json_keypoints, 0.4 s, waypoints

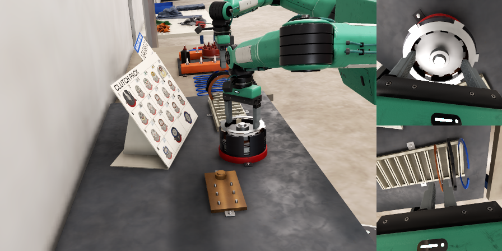R 506 -364 1041, 0 1 -100, -1 -100 -1, 15. L 505 60 964, 0 0 -100, 70 -71 0, 90. Camera 699 1196 1450, -2 -92 -39, -100 5 -7
{"right": {"points": [506.1, -365.4, 1161.2, 506.4, -346.4, 1041.4, 506.1, -381.9, 1041.0]}, "left": {"points": [505.5, 59.8, 1084.4, 544.2, 20.7, 964.3, 466.7, 99.3, 964.5]}}

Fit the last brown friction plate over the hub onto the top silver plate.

{"right": {"points": [506.2, -365.0, 1134.2, 506.4, -345.9, 1014.4, 506.1, -381.4, 1014.0]}, "left": {"points": [505.1, 59.1, 1077.5, 544.9, 19.0, 957.4, 465.3, 99.8, 957.6]}}
